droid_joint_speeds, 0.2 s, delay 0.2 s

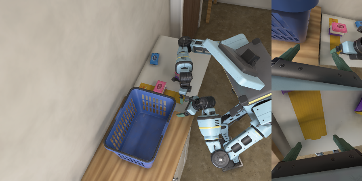R joints 99 44 -81 125 -102 95 -68, 398 -167 43, 0 0 -100, -54 -84 0, 107. L joints 88 22 -59 129 45 -94 48, 459 -2 168, 53 -42 -73, -62 -79 0, 110. Torso joints 411. Base. Camera 730 810 1566, 0 -59 -81, -98 16 -12

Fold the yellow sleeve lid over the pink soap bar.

[-0.05, -0.03, -0.15, -0.09, -0.14, -0.14, -0.04, 0.03, 0.00, 0.00, 0.00, 0.00, 0.00, 0.00, 0.00, 0.34, -0.001, 0.000, 0.000, 0.00]
